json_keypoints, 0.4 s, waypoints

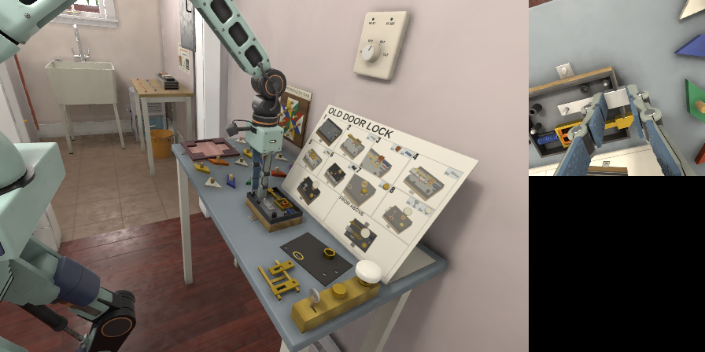R 551 122 52, 0 0 -100, -14 99 0, 29. Base. Camera 308 -491 429, 34 82 -46, 94 -34 9
{"arm": {"points": [550.7, 121.6, 172.2, 554.4, 97.4, 52.2, 547.4, 145.8, 52.2]}, "base": [0.0, 0.0, 0.000]}

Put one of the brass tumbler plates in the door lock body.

{"arm": {"points": [550.6, 121.9, 175.2, 555.8, 90.3, 55.2, 545.9, 152.9, 55.1]}, "base": [-0.3, 0.1, 0.000]}
